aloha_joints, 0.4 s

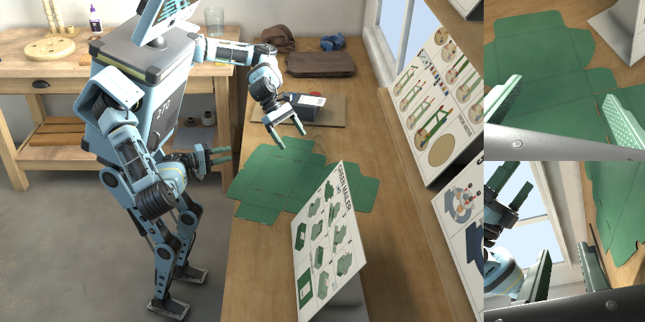R joints 69 34 -120 129 -64 -74 -169, 324 -7 914, 78 62 0, 0 -1 -100, 32. L joints 95 30 -83 110 41 -71 55, 556 43 990, 63 -26 -73, -46 -88 -8, 96. Torso joints 462. Base. Camera 916 -1368 1938, -30 76 -58, 94 34 -4
[1.663, 0.524, -1.454, 1.925, 0.723, -1.241, 0.954, 0.87, 1.208, 0.593, -2.090, 2.253, -1.114, -1.284, -2.941, 0.29, 0.462, 0.000, 0.000, 0.000]

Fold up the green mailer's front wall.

[1.579, 0.479, -1.409, 1.892, 0.920, -1.572, 1.343, 0.87, 1.205, 0.591, -2.091, 2.246, -1.118, -1.284, -2.937, 0.29, 0.462, 0.000, 0.000, 0.000]
